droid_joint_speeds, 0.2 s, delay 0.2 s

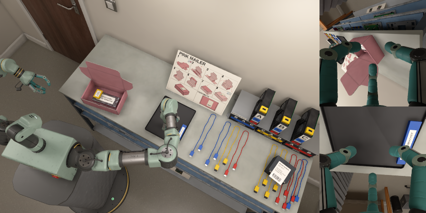R joints 107 75 -116 97 -115 96 -62, 429 -491 99, -1 1 -100, -60 -80 -1, 67, tips 0 -42 146, 36 21 147, -36 21 147. L joints 50 76 -48 106 -83 92 82, 393 303 159, -4 -71 -70, 4 70 -71, 50, tips 0 33 147, 28 -16 146, -28 -16 146. Torso joints 396. Base. Camera -84 -607 1492, 39 13 -91, 30 -95 0

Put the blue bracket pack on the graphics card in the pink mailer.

[0.07, 0.02, -0.23, -0.36, 0.16, -0.15, -0.82, 0.53, 0.000, 0.000, 0.000, 0.000, 0.000, 0.000, 0.000, 0.000, 0.000, 0.00, 0.00, 0.00, 0.00, 0.00, 0.00, 0.00, 0.65, 0.000, 0.000, 0.000, 0.000, 0.000, 0.000, 0.000, 0.000, 0.000, 0.000, 0.000, 0.000, 0.00]
